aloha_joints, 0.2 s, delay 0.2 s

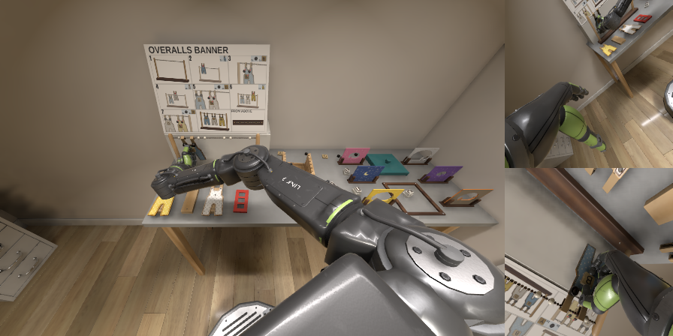R joints 78 -1 -109 55 13 -82 -70, 697 -93 142, 81 -44 38, 32 -19 -93, 11, tips 19 29 107, 19 65 108, 7 45 62, -10 43 56, -22 42 51. L joints 137 107 -108 105 106 -89 -32, 328 483 239, 0 -1 -100, -81 58 -1, 96, tips 15 12 123, 21 -106 124, 4 -106 125, -13 -107 122, -28 -104 102. Torso joints 440. Base. Head -30 44. Camera 94 -37 563, 62 -36 -69, -49 -87 0
[2.390, 1.863, -1.878, 1.826, 1.849, -1.547, -0.552, 1.00, 0.015, 0.012, 0.123, 0.021, -0.106, 0.124, 0.004, -0.106, 0.125, -0.013, -0.107, 0.122, -0.028, -0.104, 0.102, 1.363, -0.016, -1.900, 0.961, 0.232, -1.424, -1.220, 0.12, 0.019, 0.029, 0.107, 0.019, 0.065, 0.108, 0.007, 0.045, 0.062, -0.010, 0.043, 0.056, -0.022, 0.042, 0.051, 0.440, 0.000, 0.000, 0.000, -0.517, 0.767]

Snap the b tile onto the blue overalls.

[2.390, 1.863, -1.878, 1.826, 1.849, -1.547, -0.552, 1.00, 0.015, 0.012, 0.123, 0.021, -0.106, 0.124, 0.004, -0.106, 0.125, -0.013, -0.107, 0.122, -0.028, -0.104, 0.102, 1.366, 0.001, -1.902, 0.987, 0.227, -1.434, -1.215, 0.00, 0.019, 0.044, 0.099, 0.020, 0.053, 0.102, 0.007, 0.045, 0.062, -0.011, 0.044, 0.055, -0.022, 0.042, 0.051, 0.440, 0.000, 0.000, 0.000, -0.516, 0.767]
